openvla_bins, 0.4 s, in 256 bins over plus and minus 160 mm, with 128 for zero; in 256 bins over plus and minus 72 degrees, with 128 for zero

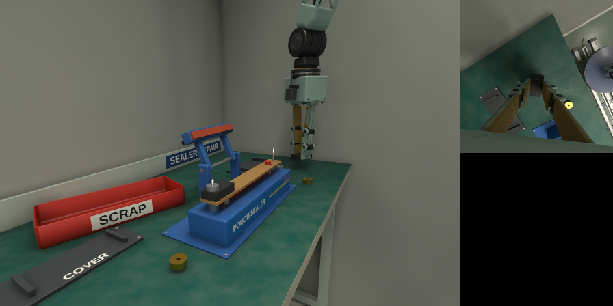R 242 -7 836, 2 97 24, 35 22 -91, 33. Camera 257, -3 -97 -23

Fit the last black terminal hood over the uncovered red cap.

90 101 70 127 105 122 0
